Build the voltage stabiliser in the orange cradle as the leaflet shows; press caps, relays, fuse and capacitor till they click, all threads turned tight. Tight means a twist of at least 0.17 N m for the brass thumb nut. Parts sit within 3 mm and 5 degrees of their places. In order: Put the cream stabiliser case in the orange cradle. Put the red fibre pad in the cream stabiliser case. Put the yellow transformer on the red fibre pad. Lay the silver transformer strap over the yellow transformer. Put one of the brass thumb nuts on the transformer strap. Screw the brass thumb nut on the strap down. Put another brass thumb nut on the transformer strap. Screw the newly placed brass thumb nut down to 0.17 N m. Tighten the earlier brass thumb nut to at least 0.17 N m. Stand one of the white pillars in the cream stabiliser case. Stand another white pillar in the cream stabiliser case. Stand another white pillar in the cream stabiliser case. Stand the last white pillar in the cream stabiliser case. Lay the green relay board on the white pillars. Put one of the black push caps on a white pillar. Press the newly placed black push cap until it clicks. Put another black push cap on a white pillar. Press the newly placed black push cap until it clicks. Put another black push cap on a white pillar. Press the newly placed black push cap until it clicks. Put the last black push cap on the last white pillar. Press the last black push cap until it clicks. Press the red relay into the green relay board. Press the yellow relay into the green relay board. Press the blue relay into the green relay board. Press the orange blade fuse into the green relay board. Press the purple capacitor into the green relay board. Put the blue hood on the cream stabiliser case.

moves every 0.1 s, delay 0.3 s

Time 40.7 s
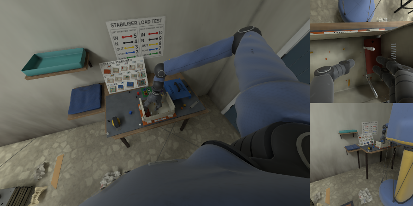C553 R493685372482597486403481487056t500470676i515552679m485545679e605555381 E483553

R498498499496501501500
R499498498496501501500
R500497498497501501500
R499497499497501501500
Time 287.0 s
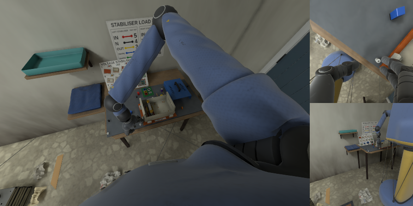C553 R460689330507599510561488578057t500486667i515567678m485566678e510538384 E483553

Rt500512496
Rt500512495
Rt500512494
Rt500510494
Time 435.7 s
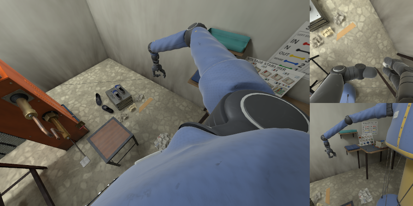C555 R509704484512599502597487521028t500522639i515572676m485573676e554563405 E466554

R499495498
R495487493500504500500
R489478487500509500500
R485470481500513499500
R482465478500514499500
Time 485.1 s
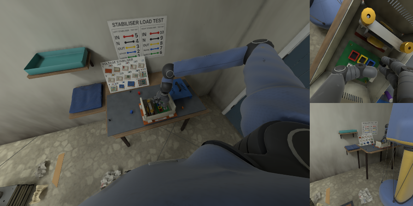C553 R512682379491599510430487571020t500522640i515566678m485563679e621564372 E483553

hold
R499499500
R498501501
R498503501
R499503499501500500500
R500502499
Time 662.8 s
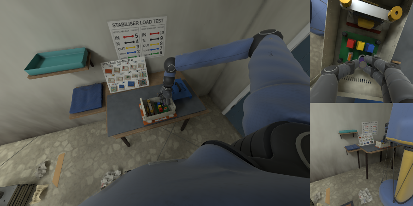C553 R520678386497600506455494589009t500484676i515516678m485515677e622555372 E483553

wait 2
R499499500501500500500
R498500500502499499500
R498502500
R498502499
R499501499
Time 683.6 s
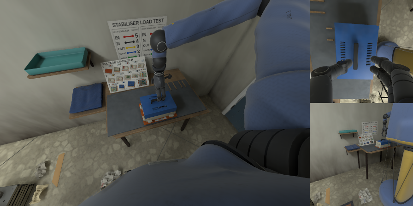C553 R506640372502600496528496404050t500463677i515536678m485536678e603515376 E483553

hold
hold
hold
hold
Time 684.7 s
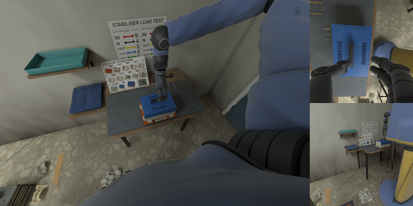C553 R507636368502600495528495404050t500463677i515536678m485536678e605512375 E483553

done
